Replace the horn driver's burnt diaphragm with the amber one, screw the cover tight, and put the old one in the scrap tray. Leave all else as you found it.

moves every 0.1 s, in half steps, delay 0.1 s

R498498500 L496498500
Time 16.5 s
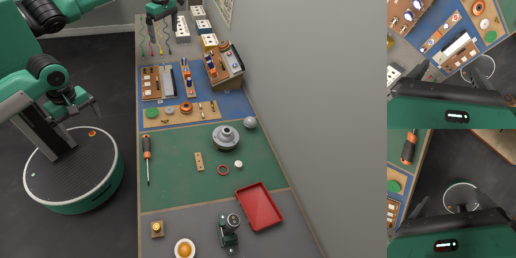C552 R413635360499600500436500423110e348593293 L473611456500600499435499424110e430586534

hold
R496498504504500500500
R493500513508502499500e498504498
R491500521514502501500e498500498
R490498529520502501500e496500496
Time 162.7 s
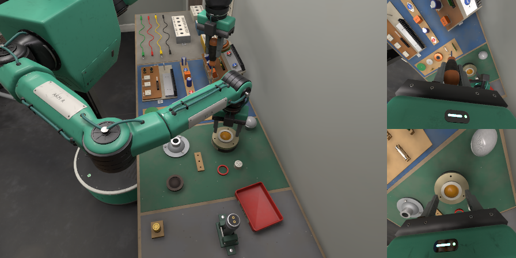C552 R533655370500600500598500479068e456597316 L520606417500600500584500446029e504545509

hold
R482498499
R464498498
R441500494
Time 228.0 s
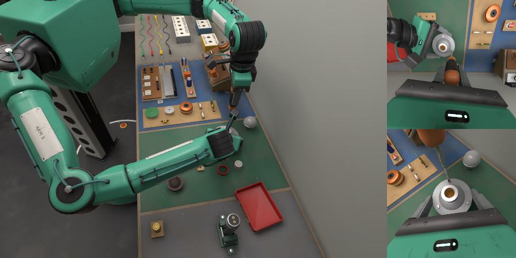C552 R533660371523571567594500466098e433621300 L536623377500600500511500599029e511582467

L498494504500558500500
L498488502500496500500
L500488502500438500500
L498492504500402500500e498494494
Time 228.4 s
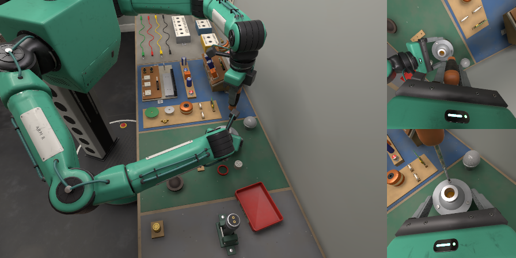C552 R533660371523571567594500466098e433621300 L536622377500600500552500585029e511581467

L498496504500386500500e498494496
L498496504500382498500
L498498502500382498500
L498498502500382500500e498500494
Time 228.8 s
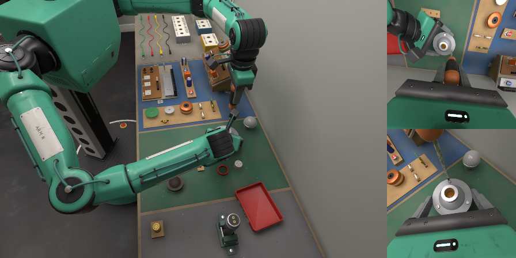C552 R533660371523571567594500466098e433621300 L536621378500600500477500597029e511580467

L498498504500382500500
L498498504500382500500
L498498504500382498500e498500498
L498498502500382498500
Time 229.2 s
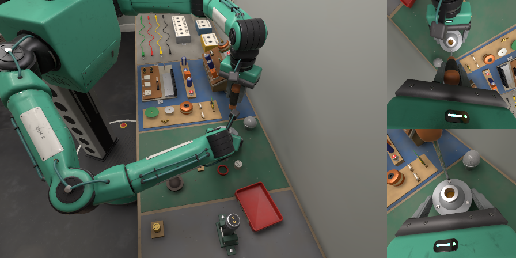C552 R533660371523571567594500467098e433621300 L536621378500600500406499535029e511580467

L498496502500382500500
L498498502498382500500e498496498
L498498504500382498500
L498496504500382498500
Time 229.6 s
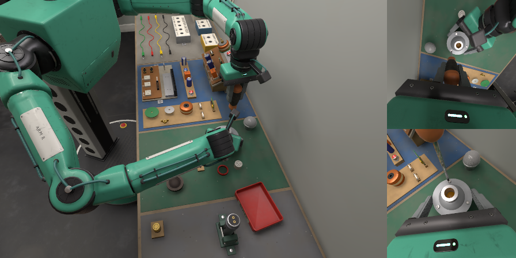C552 R533660371523571567594500467098e433621300 L536622377500600500408500461029e511579467

L498496502498382500500
L498498502498382500500e500500496
L498498504500382500500
L498498504500382498500
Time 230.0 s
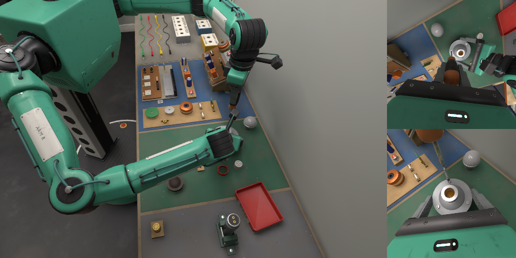C552 R533660371523571567594500467098e433621300 L536621377499600500470500405029e511579467

L498498504500382498500e500498494
L500498504500382498500
L500496504500382498500e498496496
L498498502498390500500
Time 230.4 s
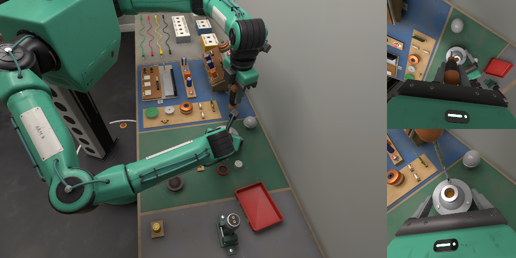C552 R533660371523571567594500467098e433621300 L536621378500600500553500415029e511578467

L498496502498430500500
hold
hold
L498498504500500500500
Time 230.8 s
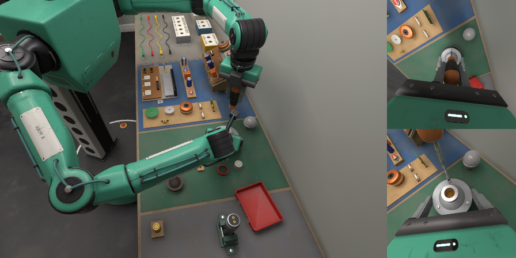C552 R533660371523571567594500467098e433621300 L536621377500600500588500453029e511578467

hold
L498502504
L500506504
L500506504
L498506504500508500500
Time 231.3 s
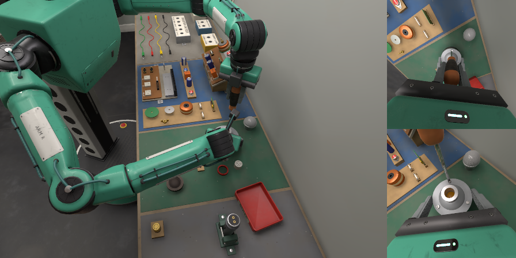C552 R533660371523571567594500467098e433621300 L536623378500600500588500453029e511579467

L498502504500548500500e498498498
L498502504500594500500
L498502502502616500500
L498502502502620500500
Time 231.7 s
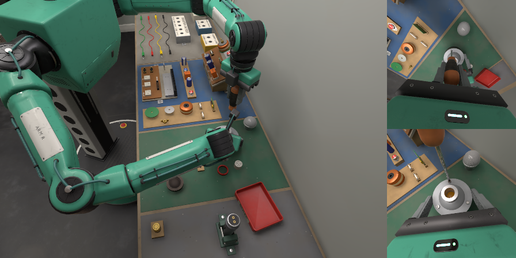C552 R533660371523571567594500467098e433621300 L536623378500600499559500419029e511579468

L498502504500622500500e500502496
L498502504500622502500
L498502504500622502500
L498502502502622500500
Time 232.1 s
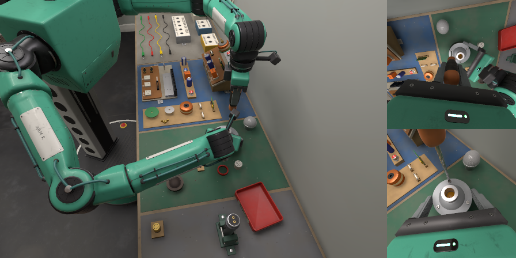C552 R533660371523571567594500467098e433621300 L536623378500600499475499403029e512579468

L498502504502622500500e499504490
L498502504502622502500
L498502504500622502500
L498502504500622502500e498502496
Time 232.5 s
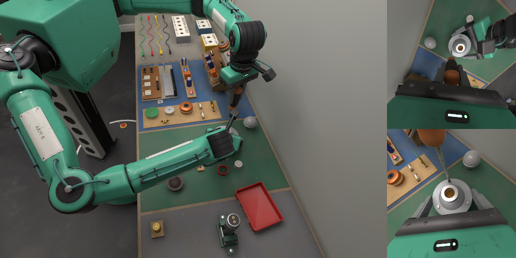C552 R533660371523571567594500467098e433621300 L536623378500600499405500469029e512581468

L498502504502622500500
L498502504502620500500
L498502504502620500500
L498502504502622502500e497502492
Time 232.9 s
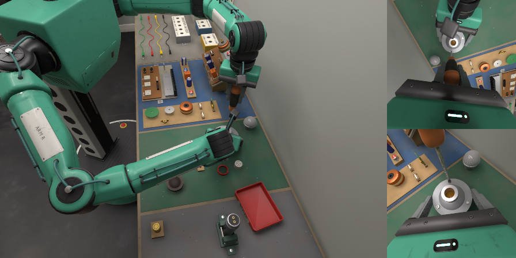C552 R533660371523571567594500466098e433621300 L536623378500600499416500554029e512581468

L498502504502622500500
L498502504502622500500
L498502504502620500500e499504490
L500502504502620502500
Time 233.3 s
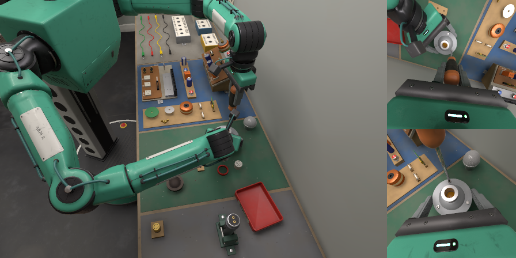C552 R533660371523571567594500467098e433621300 L536623378500600500489500599029e512581467

L500502504502622502500
L498502504500612500500e499502492
L498496504500558500500
L498488504500494500500
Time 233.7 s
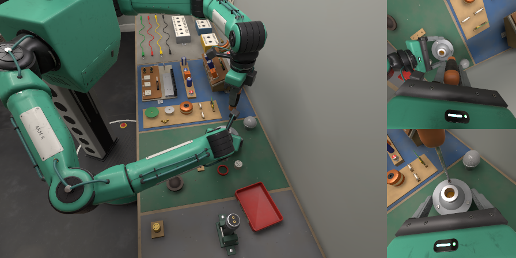C552 R533660371523571567594500467098e433621300 L536623378500600500556500583029e512581467

L498488504502438500500
L498492504502402498500e497498490
L498496504500386498500e498494498
L498496504498382498500
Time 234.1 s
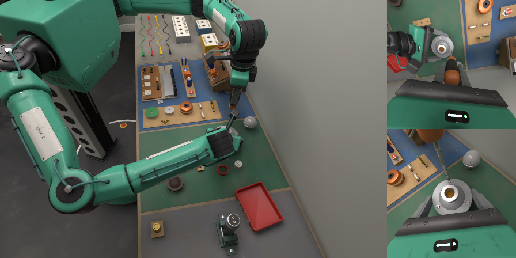C552 R533660371523571567594500467098e433621300 L536622378500600501509499600029e511581467

L498498502500382500500
L498498502500382500500e498502494
L498498502500382498500
L498496504500384498500
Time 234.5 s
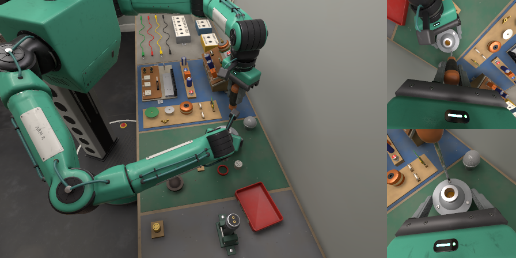C552 R533660371523571567594500467098e433621300 L536622378500600500422500563029e511580467

L498498504500382500500e498498496
L498498502500382500500
L498498502498382498500
L498498502498382498500e500500496
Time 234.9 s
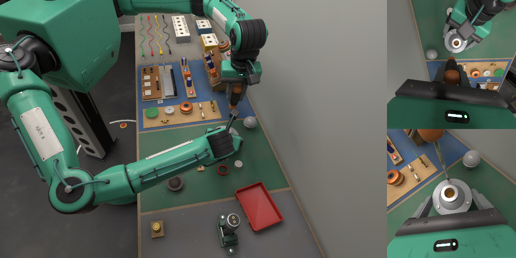C552 R533660371523571567594500467098e433621300 L536622378500600500400500493029e511579467

L498498504500382500500
L498496504500382500500
L498498504500382498500e498496498
L498496504500382498500
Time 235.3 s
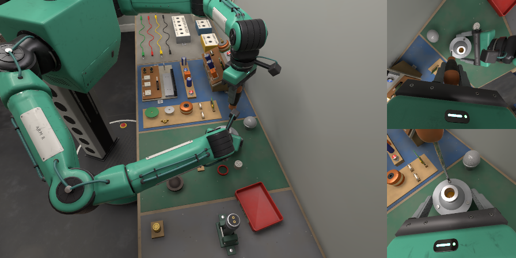C552 R533660371523571567594500467098e433621300 L536622378500600500441500419029e511580467

L498496504498382498500
L498498502498382500500e500500496
L500498502500382500500
L498496502500382500500
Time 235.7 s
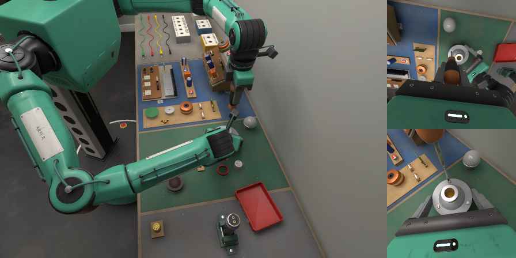C552 R533660371523571567594500467098e433621300 L536622378500600500523500403029e511579468

L496498504500382498500e498496498
L498498504500390498500
L500496504498430498500
hold
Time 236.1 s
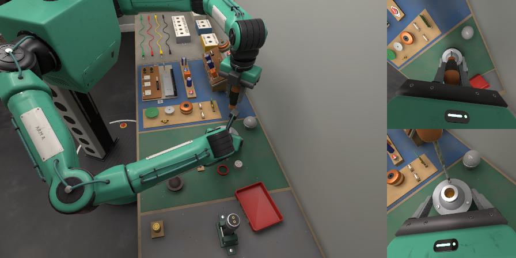C552 R533660371523571567594500467098e433621300 L536622378500600500586500449029e511577467

L498498504500496500500
hold
hold
L498502502
